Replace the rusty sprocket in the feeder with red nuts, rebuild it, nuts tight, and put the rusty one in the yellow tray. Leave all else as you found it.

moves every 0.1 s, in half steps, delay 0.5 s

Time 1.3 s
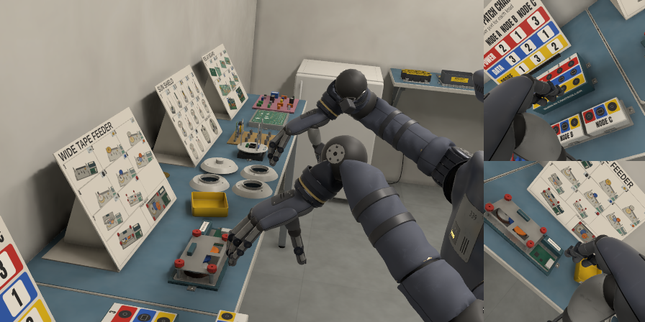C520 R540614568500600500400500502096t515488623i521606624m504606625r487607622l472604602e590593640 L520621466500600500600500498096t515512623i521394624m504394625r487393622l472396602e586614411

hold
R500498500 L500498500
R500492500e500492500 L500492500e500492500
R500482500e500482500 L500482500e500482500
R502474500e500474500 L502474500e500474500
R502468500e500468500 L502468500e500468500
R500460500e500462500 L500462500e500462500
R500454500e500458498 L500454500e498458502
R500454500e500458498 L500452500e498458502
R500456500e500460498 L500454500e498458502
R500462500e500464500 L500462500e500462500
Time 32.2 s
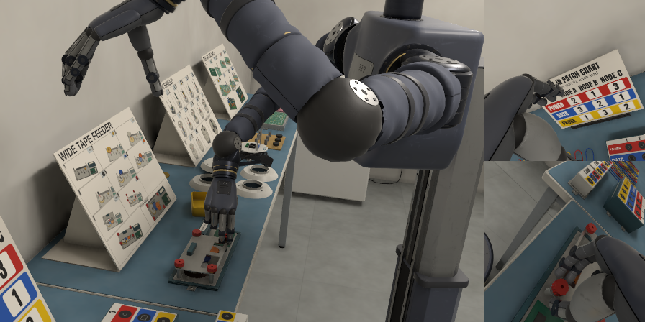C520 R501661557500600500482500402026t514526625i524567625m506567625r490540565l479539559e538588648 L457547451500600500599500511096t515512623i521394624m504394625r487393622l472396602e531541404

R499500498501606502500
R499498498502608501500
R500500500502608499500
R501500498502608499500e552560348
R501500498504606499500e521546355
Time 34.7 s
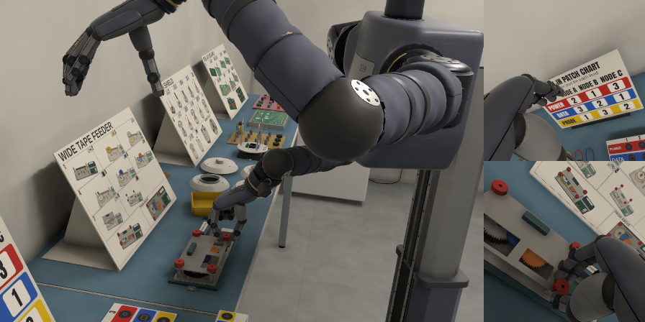C520 R502661557500600501400500492013t516534624i523562625m506562624r490540562l479539556e572616625 L458547450500600500599500511096t515512623i521394624m504394625r487393622l472396602e531541404

R498498501498414499500
R498498501498418499500
R498500499500420500500r499501499l500501498
R498500499500414500500
R498498499499408498500
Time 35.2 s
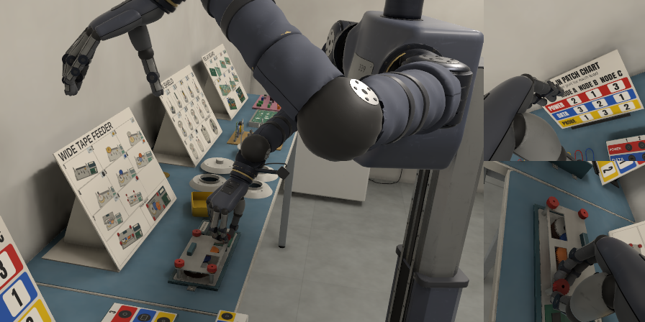C520 R501661557500600501451501413013t516534624i523562625m506562624r491540559l479540554e547593648 L458547451500600500599500511096t515512623i521394624m504394625r487393622l472396602e531541404

R498498499499402498500r500502499e432508453
R499500498499394498500
R499500496499390498500
R499498496500390500500
R501498498500390500500
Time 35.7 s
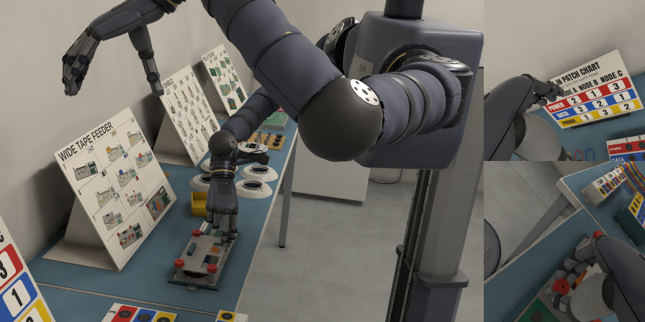C520 R501660558499600501529501404013t515534624i523562625m506562625r490541557l478541551e529587644 L458547451500600500599500511096t515512623i521394624m504394625r487393622l472396602e531541404

R501500498502390499500e434490421
R501500498502390501500
R501498498502388501500
R501498498502414499500
R502498499502458499500
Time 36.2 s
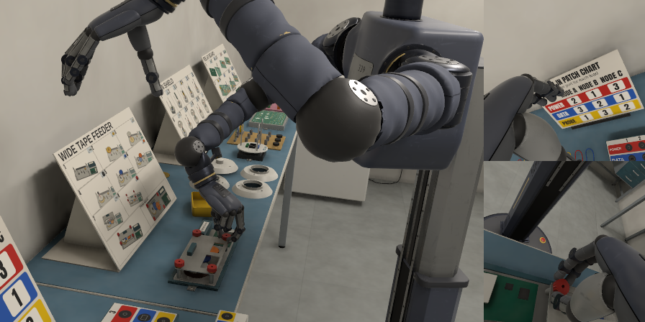C520 R501660557500600499597500475013t515534624i523561625m506562625r490543556l478541551e511590626 L457547451500600500599500511096t515512623i521394624m504394625r487393622l472396602e530541404

hold
hold
hold
R502500499501502502500t500510497i500496499m500496498e496494501
R502500499501508502500t501500500i500501500m500499500
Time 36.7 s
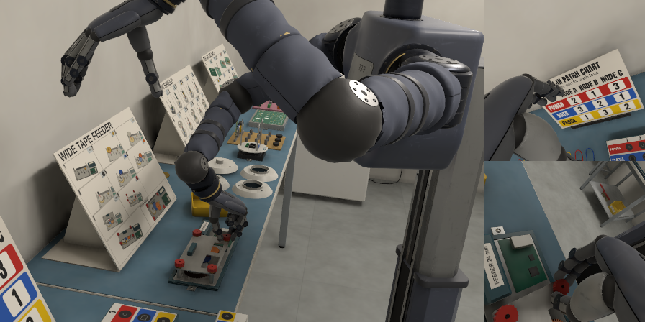C520 R501660557500600500585500552013t515534624i523561625m506562625r490543556l478541551e501587611 L457547450500600500599500511096t515512623i521394624m504394625r487393622l472396602e531541404

R502498501500524500500t500498500i500502500m500501500
R502500501500542500500t500497500i499503500m500503500
R501500502500564500500t500497500i500503500m500504500
R500500500500582500500m500503500
R501500502500596500500i500501500m500501500
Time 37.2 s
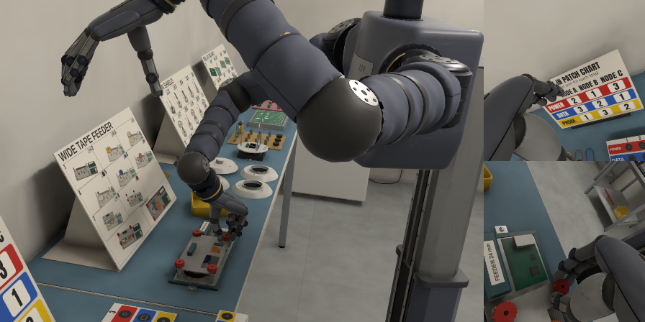C520 R501660557500600500586500551015t515533624i524562625m506563625r490543556l478541551e500587611 L457547450500600500599500511096t515512623i521394624m504394625r487393622l472396602e531541404

R501500502498604501500t500498500i500501500r500498504l500500503e550498573
R501500502498606501500m500501500r500499504l500499503
R501500502500606500500t500498500i501501500r500498507l501498506
R501500502500606500500l500499504
R500500500499604502500i500501500r500500503l500500503
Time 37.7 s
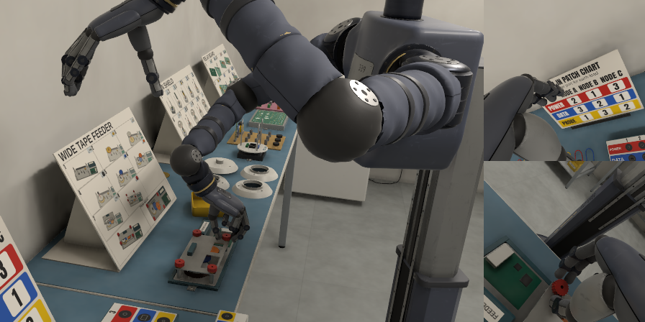C520 R501660557500600500599500488022t515529624i523565625m506566625r490543556l478541551e508589623 L457547450500600500599500511096t515512623i521394624m504394625r487393622l472396602e531541404

R500500500499602502500r500500502l500500502
R502498499499598502500r500500502e572500542
R503498497498592501500e586526525
R503500497498588501500r500500502l501500501e591540512
R502500499501586502500
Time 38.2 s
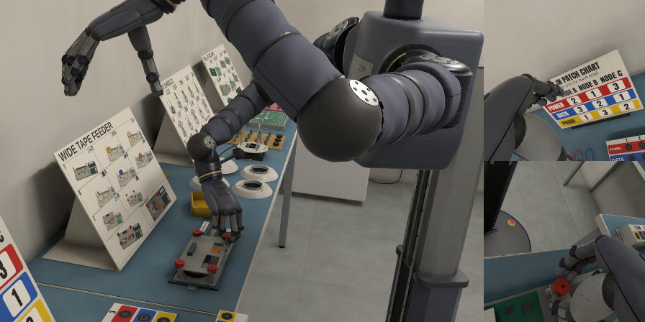C520 R501661558500600501543501410025t515527624i524567625m506567625r490541563l478540557e525586642 L458547451500600500599500511096t515512623i521394624m504394625r487393622l472396602e531541404

R501500498502590501500l500500501
R499500496501596502500e602578457
R499500498501602504500
R500500500503606503500
R500498500502608501500e597588375
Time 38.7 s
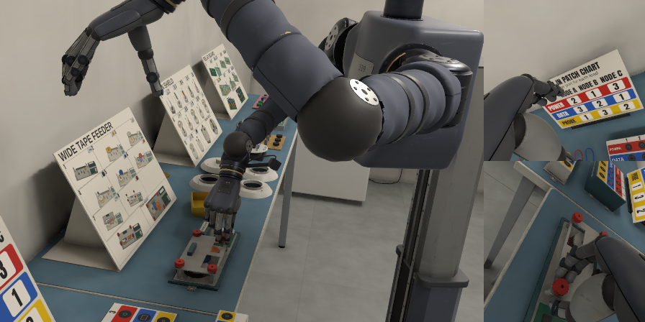C520 R501660557501600500458500409026t515527624i523567625m506567625r490541566l479539559e546592648 L458547451500600500599500511096t515512623i521394624m504394625r487393622l472396602e531541404

R500498500502608501500
R500500500502608501500e560562346
R500500500504608499500e518546360
R499500498504608499500e482532378
R499498496502598499500
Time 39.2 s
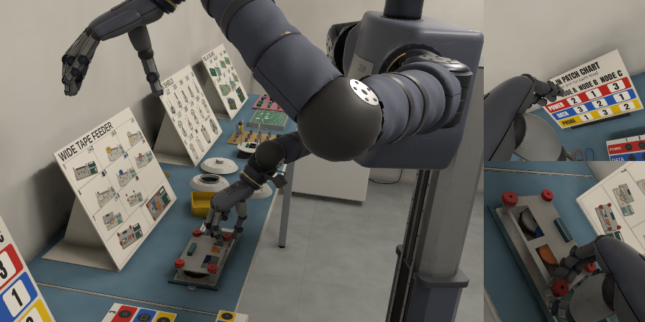C520 R501660557501600499402500482026t515527624i523567625m506567625r490541566l478539559e574615627 L458547451500600500599500511096t515512623i521394624m504394625r487393622l472396602e531541404

R499498498502558499500
R501498498
R502498499502502499500
hold
R500500500500500500500t500504500i500496500m500496500
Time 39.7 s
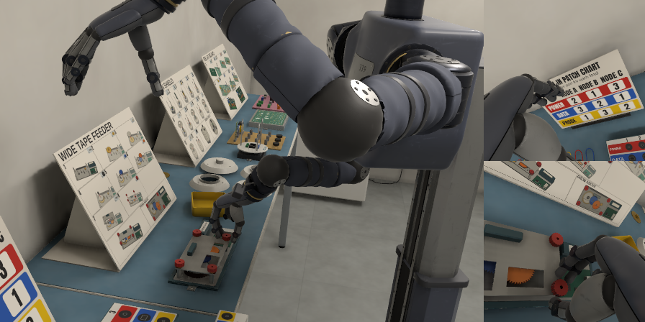C520 R501660557500600499435501576026t515527624i523567625m506567625r490541566l478539559e579626592 L457547450500600500599500511096t515512623i521394624m504394625r487393622l472396602e531541404

hold
R499500498500496500500t500504500
R500500500500486500500t500504500i500496500m500496500e496500524
R501500502500472500500t500502499i500499500m500499500
R501498502500448500500t501510497i500496499m500496498r500500498l501500498
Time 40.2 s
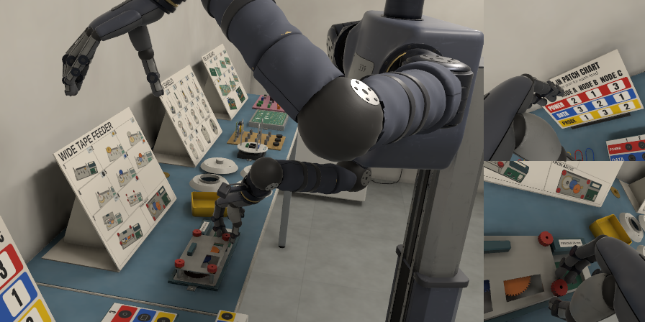C520 R501660557500600500437500578022t515528624i523565625m506566625r490541566l478539559e579626588 L458547451500600500599500511096t515512623i521394624m504394625r487393622l472396602e531541404

R501500502500424500500t502517494i499493498m500493497r500500497
R501500502500406500500t501520493i499492497m500492496l501500497e480464635
R499498502498396501500i499492497m500492497r500500497
R499498502498392501500r500500497l500500498
R499498502498390501500t500518494l500500498
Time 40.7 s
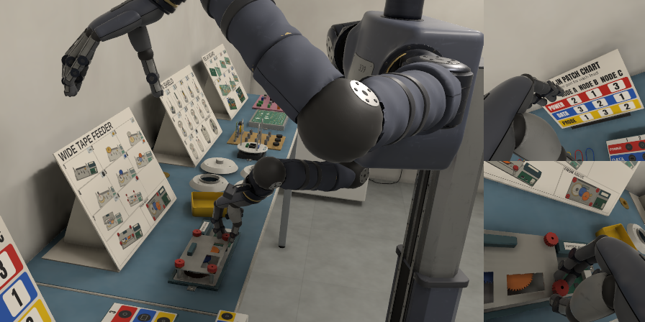C520 R501660557500600500421500562016t516531624i523562625m506562625r490541566l478539559e579626597 L458547450500600500599500511096t515512623i521394624m504394625r487393622l472396602e531541404

R498498501500388500500r500500497l500501498e403406621
R498498501499390498500
R498498501498400499500r500500497l500501498
R498498501498410499500
R498498501498414499500
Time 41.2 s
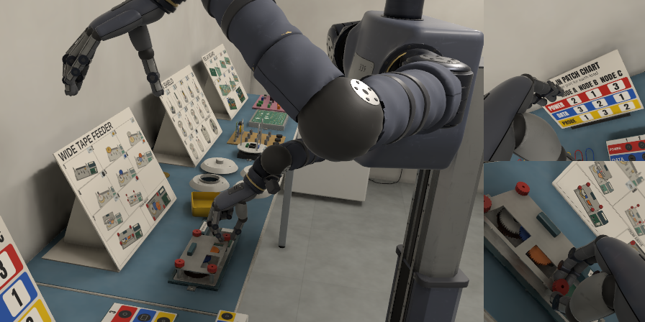C520 R502660557500600501405500470013t517533623i524561624m506562624r490541561l479540555e567611633 L458547451500600500599500511096t515512623i521394624m504394625r487393622l472396602e531541404

R498498501498418499500t499518494r500501498l500501498
R498500501498418501500
R498500501500414500500
R498498501500408500500r499501499
R498498499499400498500
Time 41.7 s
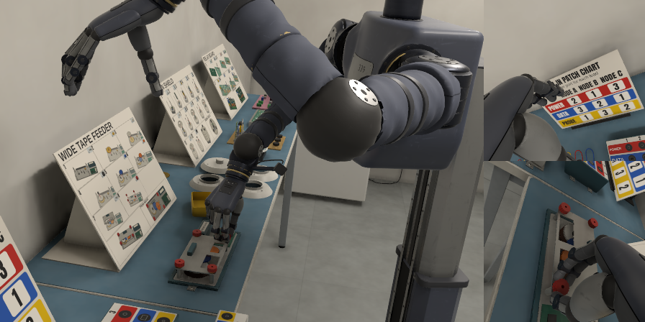C520 R501660557500600501467501406013t516533624i524561624m506562624r490540558l479541553e541589649 L458547451500600500599500511096t515512623i521394624m504394625r487393622l472396602e531541404

R498500499499394498500
R499500498500390500500e428510431
R499498498500390500500
R499498498502390499500
R501500498502390499500e438494422
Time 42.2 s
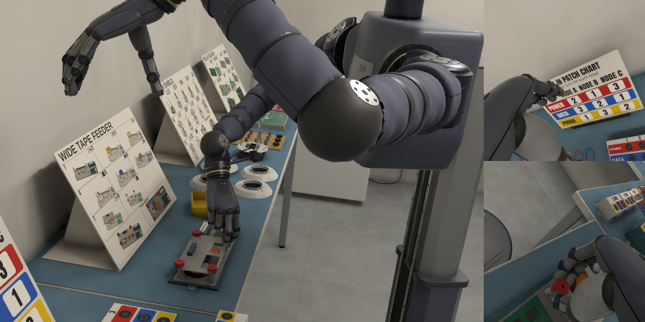C520 R501660558500600500557500418013t515534624i524561624m506562625r490542556l478542551e524587641 L458547451500600500599500511096t515512623i521394624m504394625r487393622l472396602e531541404

R501500498500390500500
R501498498501390502500e453486430
R502498499502418501500
R502500499502462501500
hold
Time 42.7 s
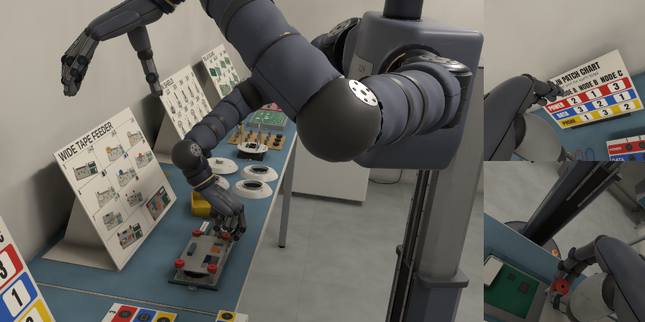C520 R501660557500600499600500508013t515534624i524561624m506562625r490542556l478542551e507588621 L457547450500600500599500511096t515512623i521394624m504394625r487393622l472396602e531541404

R502498501500500500500
hold
Rt500517494r500501500
R502500499500502500500t500508497i499497499m500496498
R502500499500504500500t500499500i500501500m500501500r500499500
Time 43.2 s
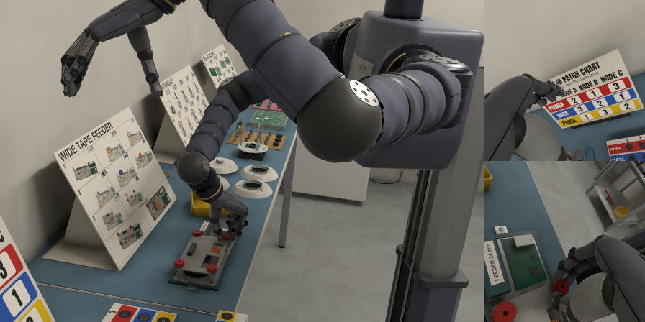C520 R501660557500600500585500553013t515534624i524561624m506562625r490542556l478542551e500586611 L457547450500600500599500511096t515512623i521394624m504394625r487393622l472396602e531541404

R502498499500516500500t500498500i500502500m500502500r500499500
R500500500500532500500t500498500i500503500m500503500
R500500500500554500500t500498500i500503500m500503500
R501500502500576500500t500498500
R501500502501592502500i501500500m500501500
